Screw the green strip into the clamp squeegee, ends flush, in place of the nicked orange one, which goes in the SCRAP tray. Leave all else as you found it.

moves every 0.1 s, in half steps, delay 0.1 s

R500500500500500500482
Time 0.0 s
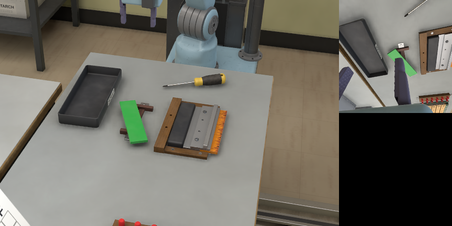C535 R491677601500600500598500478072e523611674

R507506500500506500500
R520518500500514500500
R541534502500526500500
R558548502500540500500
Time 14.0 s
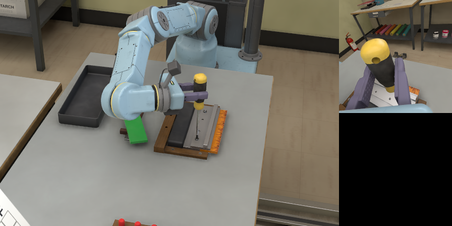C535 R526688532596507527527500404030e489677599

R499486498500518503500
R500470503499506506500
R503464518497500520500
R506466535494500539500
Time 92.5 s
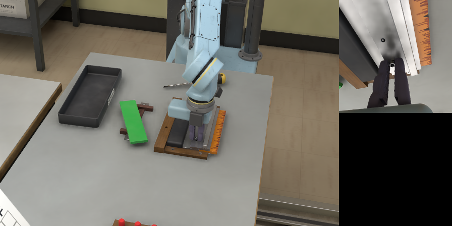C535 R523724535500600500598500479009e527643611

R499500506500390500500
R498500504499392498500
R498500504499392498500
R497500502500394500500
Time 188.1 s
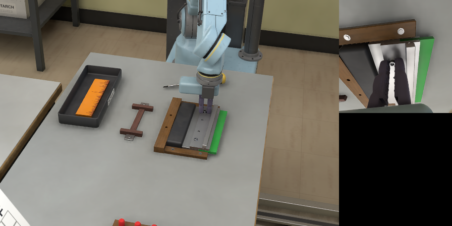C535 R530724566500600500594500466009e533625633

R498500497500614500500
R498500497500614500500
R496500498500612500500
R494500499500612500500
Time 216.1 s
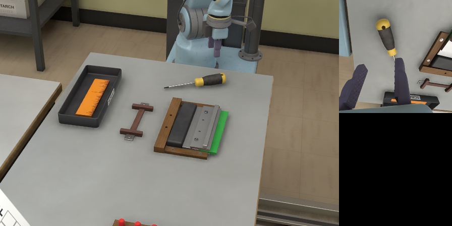C535 R538702605500600500523500403047e530611676

hold
hold
hold
hold
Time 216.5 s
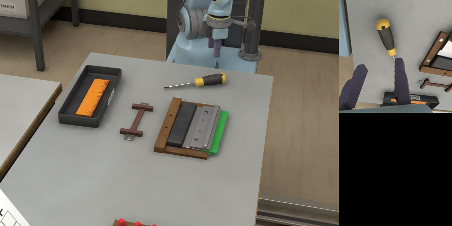C535 R538702605500600500523500403047e530611676

hold
hold
hold
hold
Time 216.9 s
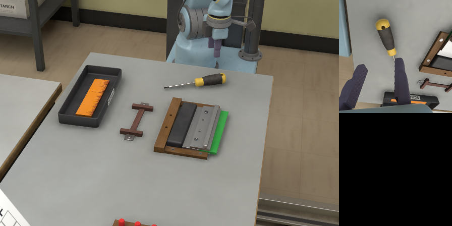C535 R538702605500600500523500403047e530611676

done
